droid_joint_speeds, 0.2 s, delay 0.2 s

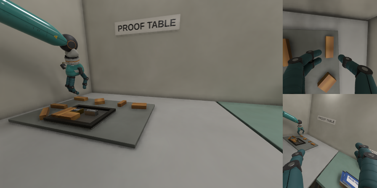R joints 17 62 36 131 116 -57 59, 355 -231 1268, 52 85 -7, 82 -47 33, 126, tips 0 -75 146, 12 74 147, -12 74 147. L joints 78 114 -95 86 -86 57 18, 333 726 985, 17 32 -93, 87 39 29, 42, tips 0 30 146, 12 -29 146, -12 -29 146. Torso joints 486. Base. Head 46 13. Camera 173 67 1095, 68 70 -23, 72 -70 0

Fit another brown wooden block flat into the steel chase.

[-0.01, -0.01, 0.03, 0.01, 0.01, -0.01, 0.00, 0.00, 0.000, 0.000, 0.000, 0.000, 0.000, 0.000, 0.000, 0.000, 0.000, -0.07, -0.50, -0.04, -1.08, 0.84, 0.50, -0.87, 0.66, 0.000, 0.000, 0.000, 0.000, 0.000, 0.000, 0.000, 0.000, 0.000, 0.000, 0.000, 0.000, 0.00, 0.00, 0.00]
